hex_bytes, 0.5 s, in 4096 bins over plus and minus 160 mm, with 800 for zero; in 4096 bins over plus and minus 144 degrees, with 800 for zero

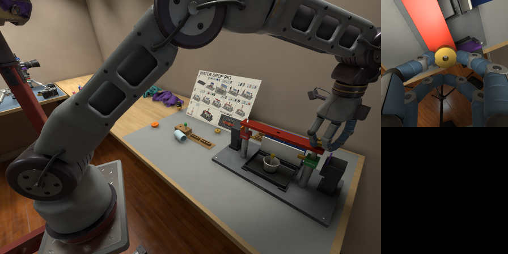R 365 318 395, 1 100 0, 93 -1 36, 25, tips 18 -18 146, 18 22 147, -18 5 141, -18 -6 141. Base. Camera 1291, -3 52 86, 100 6 0

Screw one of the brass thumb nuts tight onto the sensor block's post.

890741804801800B92EC3800800800800800800800800800800800800800800800
